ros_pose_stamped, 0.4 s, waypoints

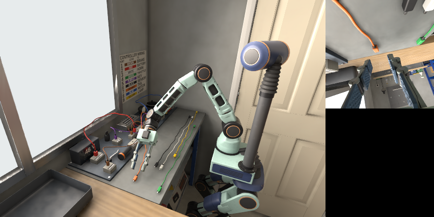R 414 402 59, -10 82 -56, -99 -13 0, 40. Base. Camera 47 1017 678, 35 -85 -40, -92 -39 3
pose: {position: {x: 0.4141, y: 0.4016, z: 0.0588}, orientation: {x: -0.664, y: 0.584, z: 0.350, w: 0.309}}
gripper: {position: 0.0399}
base: {forward: 0.0000, left: 0.0000, turn_left: 0.000}

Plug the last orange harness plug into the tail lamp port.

pose: {position: {x: 0.4177, y: 0.4160, z: 0.0454}, orientation: {x: -0.661, y: 0.588, z: 0.348, w: 0.311}}
gripper: {position: 0.0219}
base: {forward: -0.0001, left: 0.0001, turn_left: 0.000}
